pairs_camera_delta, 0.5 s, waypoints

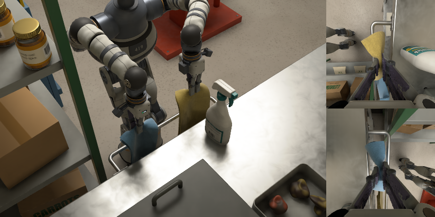R -87 64 1299, -3 66 75, -60 -61 52, 8. L 107 -73 1384, 8 70 71, 60 54 -59, 7. Camera 2027, -3 -65 -76

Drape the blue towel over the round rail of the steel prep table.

R: position x=-35 y=+0 z=+77 rotation rx=+0.8 ry=-0.4 rz=+0.3 grip=-4 | L: position x=-35 y=+9 z=+88 rotation rx=+6.9 ry=-4.0 rz=+3.1 grip=-3
